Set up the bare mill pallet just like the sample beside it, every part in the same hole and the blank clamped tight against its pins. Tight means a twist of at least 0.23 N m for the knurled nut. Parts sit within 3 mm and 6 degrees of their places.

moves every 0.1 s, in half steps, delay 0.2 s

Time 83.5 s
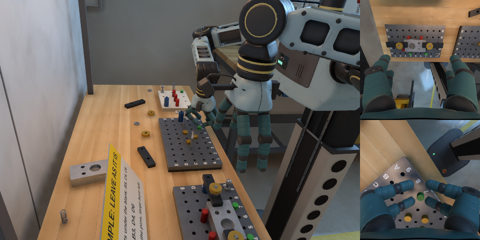C530 R533622457506599513590500457019t519482609i519517609m481518609r481482609e534559527 L536569350500600500481500598112t519566631i519434631m481434631r481566631e604521315

R481470601e544458588
R477484633e569454612
R473494653
R470498665
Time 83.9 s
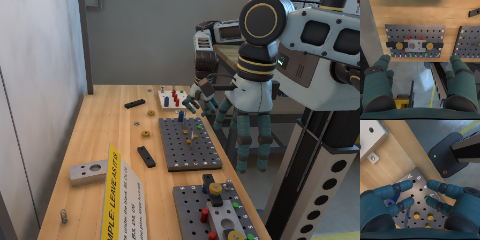C530 R531617467506599512590500457021t519481609i519518609m481518609r481481609e537555534 L536569350500600500481500598112t519566631i519434631m481434631r481566631e604521315

R470498671
R470498671
R470498671
R470500671
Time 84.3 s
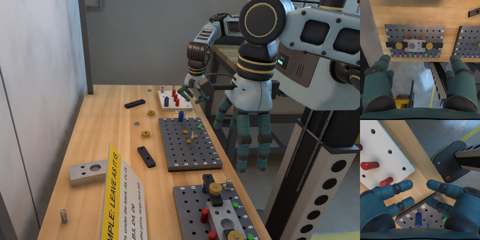C530 R526616496506599512590499457021t519481609i519519609m481518609r481481609e557546556 L536569350500600500481500598112t519566631i519434631m481434631r481566631e604521315

R470500671
R472500667
R472500658
R477508633
